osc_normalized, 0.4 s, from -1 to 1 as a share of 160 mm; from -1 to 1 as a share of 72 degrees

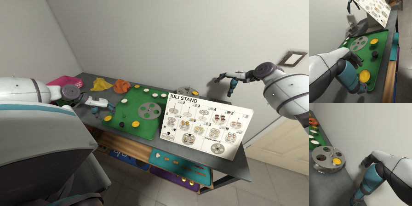R 960 103 194, 11 18 -98, 52 83 21, 119, tips 21 -14 152, 30 130 154, 6 130 154. L 279 621 72, 0 0 -100, -93 37 0, 67, tips 22 -15 153, 34 -102 155, 9 -101 154. Base. Head 42 43. Camera 160 55 629, 54 49 -69, 67 -74 0

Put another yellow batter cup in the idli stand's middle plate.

[0.000, 0.000, 0.000, 0.000, 0.000, 0.000, -1.00, 0.000, 0.000, 0.000, 0.000, 0.000, 0.000, 0.000, 0.000, 0.000, 0.003, -0.009, -0.075, 0.000, 0.000, 0.000, -0.11, 0.000, 0.000, 0.000, 0.000, 0.000, 0.000, 0.000, 0.000, 0.000, 0.000, 0.000, 0.000, 0.000, 0.000]
